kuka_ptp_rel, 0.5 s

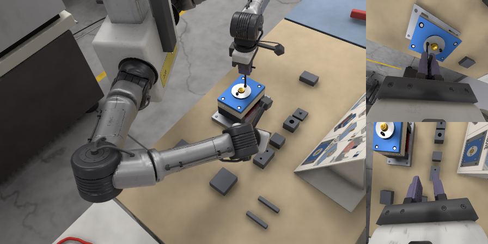R joints -21 114 18 119 143 -48 122, 430 -304 179, 16 63 -76, 97 -24 0, 26. L joints 104 9 -83 109 106 -94 -93, 372 -60 190, 0 0 -100, -23 -97 0, 4. Torso joints 242. Base. Camera 459 -827 967, -25 55 -80, 96 22 -15

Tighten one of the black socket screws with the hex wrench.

R: PTP_REL {A1 -0.07, A2 -0.03, A3 -0.05, A4 0.04, A5 -0.07, A6 0.09, A7 -0.03}
L: PTP_REL {A1 5.68, A2 0.39, A3 -5.96, A4 0.09, A5 3.78, A6 6.44, A7 60.17}
L: GRIP(0.0)
SET_torso({t1 0.9})
